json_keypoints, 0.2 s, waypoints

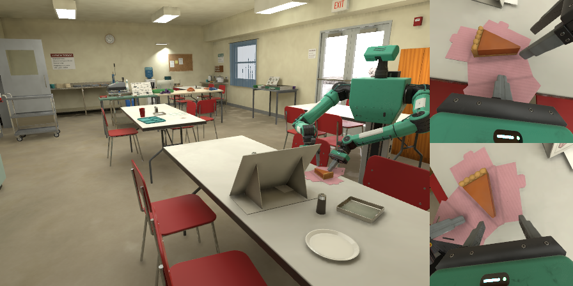R 705 -156 798, 20 26 -95, 78 -63 -1, 78. L 630 -69 767, 65 -25 -71, -36 -93 1, 0. Base. Camera 2226 510 1394, -69 -67 -27, -69 72 -2
{"right": {"points": [681.4, -187.2, 911.5, 666.9, -125.7, 798.4, 742.9, -186.9, 797.5]}, "left": {"points": [551.8, -38.8, 852.9, 626.4, -78.5, 767.2, 633.5, -59.9, 767.0]}, "base": [0.0, 0.0, 0.000]}

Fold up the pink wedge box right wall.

{"right": {"points": [700.7, -180.2, 914.7, 674.6, -131.4, 797.6, 751.6, -191.4, 796.1]}, "left": {"points": [553.1, -38.6, 845.2, 626.6, -78.2, 758.4, 633.8, -59.1, 758.2]}}
